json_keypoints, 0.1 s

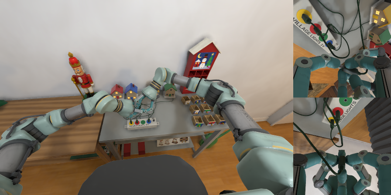R 497 -9 181, -39 62 -69, -91 -15 38, 24, tips 0 -20 132, 17 10 133, -17 10 133. L 493 -3 165, 33 -58 -74, 94 11 33, 12, tips 0 14 132, 12 -6 133, -13 -7 132. Base. Camera 109 -9 639, 72 -8 -69, -11 -99 0
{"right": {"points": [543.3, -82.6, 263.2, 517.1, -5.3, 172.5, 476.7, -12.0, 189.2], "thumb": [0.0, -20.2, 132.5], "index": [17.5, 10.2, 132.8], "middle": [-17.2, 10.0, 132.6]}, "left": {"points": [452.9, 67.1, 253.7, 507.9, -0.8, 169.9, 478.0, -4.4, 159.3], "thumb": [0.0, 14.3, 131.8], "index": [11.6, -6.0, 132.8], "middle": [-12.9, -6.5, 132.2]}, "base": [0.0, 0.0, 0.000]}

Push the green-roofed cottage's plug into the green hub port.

{"right": {"points": [543.4, -82.7, 263.4, 514.1, -5.9, 174.0, 479.9, -11.6, 188.1], "thumb": [0.0, -14.2, 132.5], "index": [13.5, 7.2, 132.8], "middle": [-13.2, 7.0, 132.6]}, "left": {"points": [452.9, 67.0, 253.8, 502.3, -1.6, 168.0, 483.6, -3.8, 161.3], "thumb": [0.0, 10.5, 129.1], "index": [10.7, -5.5, 132.4], "middle": [-10.3, -3.4, 130.1]}, "base": [0.1, 0.1, 0.000]}
